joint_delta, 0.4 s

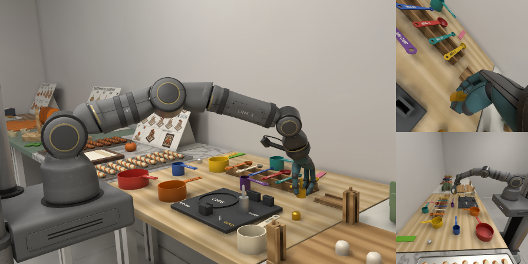R joints 21 69 -23 45 43 51 -48, 603 -267 55, -21 0 -98, 98 0 -21, 21, tips 13 21 104, 18 55 105, 3 55 105. Torso joints 593. Base. Camera -263 -960 444, 59 79 -19, 79 -61 -6

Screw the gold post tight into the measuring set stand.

R499489497501496511505485t500505499i500497499m500498499 B500500500
